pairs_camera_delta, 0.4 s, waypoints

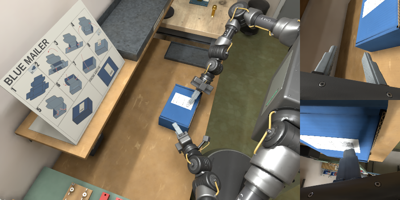R 223 3 1209, -52 83 20, 85 52 5, 0. L 123 136 1045, -35 -58 74, 31 67 68, 50. Base. Camera 1073, 0 -59 -80

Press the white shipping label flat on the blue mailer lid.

R: position x=+16 y=-72 z=+0 rotation rx=+0.5 ry=-0.1 rz=-0.2 grip=+21 | L: position x=-1 y=+0 z=+0 | base forward=+0 left=+0 turn_left=+0.0
